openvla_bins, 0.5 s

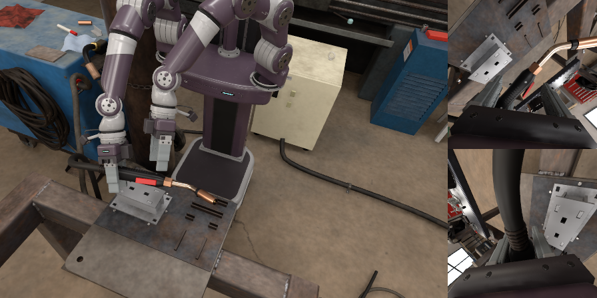R -296 102 817, 4 98 19, 6 -19 98, 41. L -181 34 804, -16 96 21, 42 26 -87, 80. Base. Camera 1528, 8 -67 -74

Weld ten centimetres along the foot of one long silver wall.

128 128 128 128 128 128 85 110 185 133 127 128 130 217 128 128 128
